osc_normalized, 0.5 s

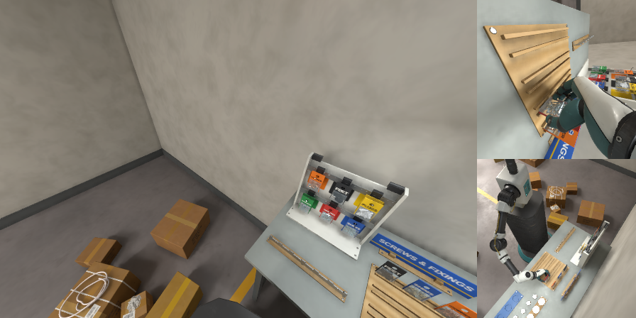R 389 -516 46, 62 -18 -77, 7 98 -17, 40, tips 17 19 124, 21 71 125, 4 79 126, -12 74 122, -28 73 109. Base. Camera 69 31 751, 72 35 -60, 43 -90 0

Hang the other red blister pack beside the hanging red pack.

[0.228, 0.501, 0.135, 0.000, 0.000, 0.000, 0.48, -0.007, 0.001, 0.005, 0.000, 0.000, 0.000, 0.000, 0.000, 0.000, -0.001, -0.006, -0.004, 0.000, 0.000, 0.000, 0.000, 0.000, 0.000]
